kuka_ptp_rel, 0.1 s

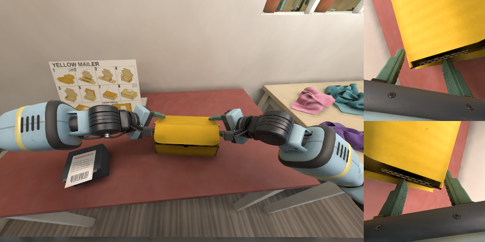R joints 74 47 -48 125 47 -64 112, 539 -136 120, 60 48 -64, 47 44 77, 58. L joints 114 49 -94 120 -131 44 -48, 550 99 123, 56 -51 -65, -45 48 -76, 62. Torso joints 369. Base. Head 0 46. Camera 208 0 491, 69 0 -72, 0 -100 0

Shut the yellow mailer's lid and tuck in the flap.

R: PTP_REL {A1 -0.29, A2 0.13, A3 0.04, A4 -0.50, A5 -0.08, A6 0.86, A7 -0.56}
R: GRIP(59.8)
L: PTP_REL {A1 3.06, A2 0.23, A3 1.39, A4 1.78, A5 4.93, A6 5.24, A7 1.62}
L: GRIP(101.6)
